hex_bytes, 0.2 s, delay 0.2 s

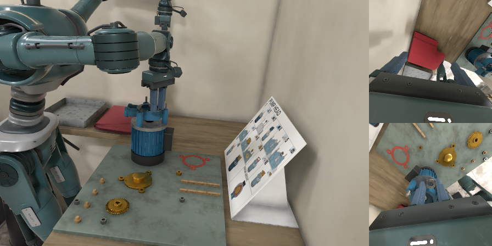R -64 306 876, 0 100 -1, -58 -1 -82, 26. L -83 156 1339, 0 100 0, 10 0 -100, 110. Base. Camera 553, 3 38 93, 100 -8 0

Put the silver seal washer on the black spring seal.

6F6764808800800800CF2800800800800800800000800800800
